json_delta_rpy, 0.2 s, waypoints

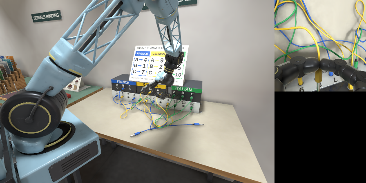R 694 22 139, -16 28 -95, -21 93 31, 0, tips 0 -14 158, 30 107 170, 0 8 161, -30 108 169. Base. Camera 5 -466 501, 66 66 -36, 70 -72 -2

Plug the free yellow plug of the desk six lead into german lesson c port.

{"arm": {"position": {"x": 7.6, "y": 35.2, "z": -20.0}, "rotation": {"roll": 1.5, "pitch": 1.4, "yaw": 8.0}, "thumb": {"thumb_x": 0.0, "thumb_y": 10.0, "thumb_z": -6.0}, "index": {"index_x": 0.0, "index_y": -1.9, "index_z": 1.0}, "middle": {"middle_x": 0.0, "middle_y": -17.0, "middle_z": -11.0}, "ring": {"ring_x": 0.0, "ring_y": -5.0, "ring_z": 3.0}}, "base": {"forward": -0.1, "left": 0.0, "turn_left": 0.0}}
